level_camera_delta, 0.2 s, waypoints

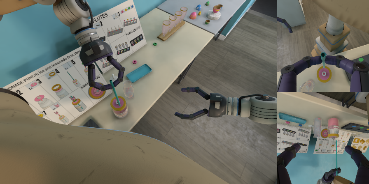R 176 453 195, -81 50 32, -37 0 -93, 99, tips 0 -58 146, 0 57 146. L -80 342 197, 38 71 -59, -84 0 -55, 3, tips 0 11 130, 0 -8 130. Base. Camera 662, 0 88 47, 100 0 0

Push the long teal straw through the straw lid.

R501500500499501500501t500500500i500500500 L500500500500500500497t500497498i500505497 B500500500
